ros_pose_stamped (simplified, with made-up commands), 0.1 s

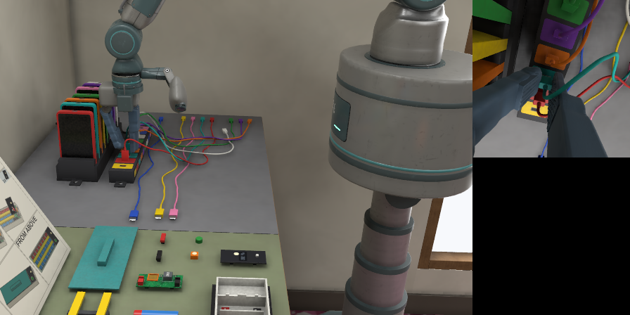R 642 13 55, -2 -2 -100, -100 0 2, 14. Base. Camera 444 1160 539, -4 -91 -40, -100 2 4
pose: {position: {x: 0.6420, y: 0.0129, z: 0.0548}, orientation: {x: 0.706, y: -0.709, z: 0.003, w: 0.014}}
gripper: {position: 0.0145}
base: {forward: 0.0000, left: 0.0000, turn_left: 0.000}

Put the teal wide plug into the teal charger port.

pose: {position: {x: 0.6415, y: 0.0130, z: 0.0498}, orientation: {x: 0.706, y: -0.708, z: 0.003, w: 0.015}}
gripper: {position: 0.0002}
base: {forward: 0.0001, left: -0.0001, turn_left: 0.000}
